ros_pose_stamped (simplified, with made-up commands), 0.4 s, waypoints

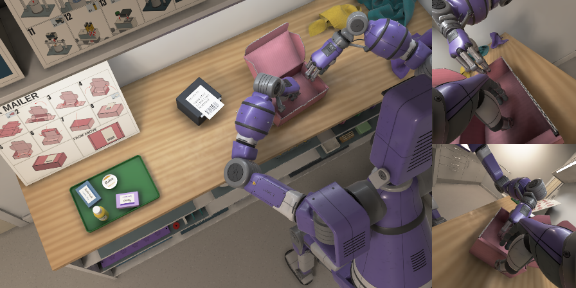R 551 -115 69, -1 12 -99, -12 98 12, 31, tips 15 24 124, 23 70 125, 6 70 125, -10 41 73. L 533 17 17, 0 0 -100, -13 99 0, 38, tips 15 -20 124, 24 -73 125, 6 -72 125, -10 -40 66. Base. Camera 43 575 1367, 32 -18 -93, -47 -89 1
right_pose: {position: {x: 0.5515, y: -0.1145, z: 0.0690}, orientation: {x: 0.063, y: -0.996, z: -0.061, w: 0.002}}
right_gripper: {position: 0.0309}
right_thumb: {thumb_x: 0.0154, thumb_y: 0.0236, thumb_z: 0.1243}
right_index: {index_x: 0.0231, index_y: 0.0695, index_z: 0.1253}
right_middle: {middle_x: 0.0063, middle_y: 0.0695, middle_z: 0.1254}
right_ring: {ring_x: -0.0098, ring_y: 0.0407, ring_z: 0.0728}
left_pose: {position: {x: 0.5330, y: 0.0167, z: 0.0175}, orientation: {x: 0.064, y: -0.998, z: -0.002, w: 0.001}}
left_gripper: {position: 0.0377}
left_thumb: {thumb_x: 0.0151, thumb_y: -0.0201, thumb_z: 0.1243}
left_index: {index_x: 0.0238, index_y: -0.0735, index_z: 0.1254}
left_middle: {middle_x: 0.0062, middle_y: -0.0721, middle_z: 0.1252}
left_ring: {ring_x: -0.0103, ring_y: -0.0400, ring_z: 0.0660}
base: {forward: 0.0000, left: 0.0000, turn_left: 0.000}

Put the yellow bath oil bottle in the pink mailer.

right_pose: {position: {x: 0.5525, y: -0.1151, z: 0.0978}, orientation: {x: 0.062, y: -0.996, z: -0.059, w: 0.004}}
right_gripper: {position: 0.0317}
right_thumb: {thumb_x: 0.0153, thumb_y: 0.0237, thumb_z: 0.1243}
right_index: {index_x: 0.0231, index_y: 0.0696, index_z: 0.1253}
right_middle: {middle_x: 0.0063, middle_y: 0.0692, middle_z: 0.1254}
right_ring: {ring_x: -0.0098, ring_y: 0.0401, ring_z: 0.0665}
left_pose: {position: {x: 0.5332, y: 0.0200, z: 0.0054}, orientation: {x: 0.064, y: -0.998, z: -0.018, w: 0.004}}
left_gripper: {position: 0.0408}
left_thumb: {thumb_x: 0.0151, thumb_y: -0.0211, thumb_z: 0.1243}
left_index: {index_x: 0.0243, index_y: -0.0781, index_z: 0.1265}
left_middle: {middle_x: 0.0062, middle_y: -0.0749, middle_z: 0.1262}
left_ring: {ring_x: -0.0103, ring_y: -0.0400, ring_z: 0.0662}
base: {forward: 0.0000, left: -0.0002, turn_left: 0.000}
